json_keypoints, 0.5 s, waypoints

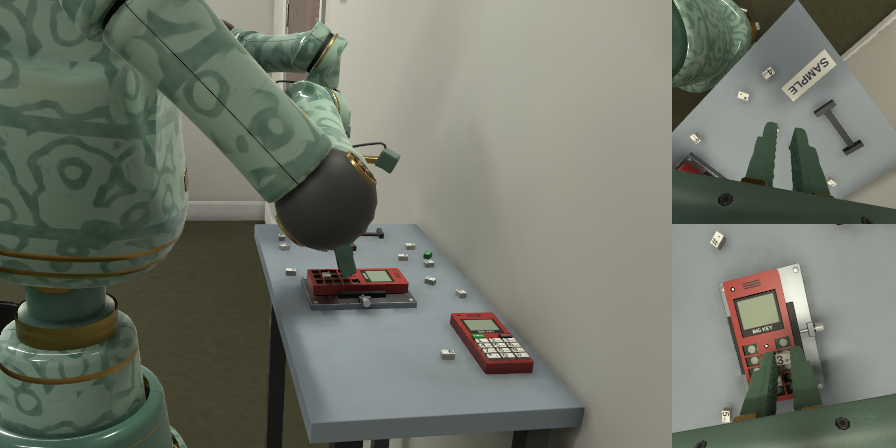R 365 -6 833, 27 1 -96, 1 -100 0, 14. L 353 224 881, 0 -1 -100, 82 57 -1, 15. Base. Camera 160 -924 1196, 19 93 -31, 98 -18 6
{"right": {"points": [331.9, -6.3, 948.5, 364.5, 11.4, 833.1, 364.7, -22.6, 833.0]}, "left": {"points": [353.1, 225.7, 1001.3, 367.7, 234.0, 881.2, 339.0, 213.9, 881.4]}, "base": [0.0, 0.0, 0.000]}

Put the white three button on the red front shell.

{"right": {"points": [331.8, -7.2, 935.9, 364.3, 7.9, 820.5, 364.6, -20.6, 820.3]}}
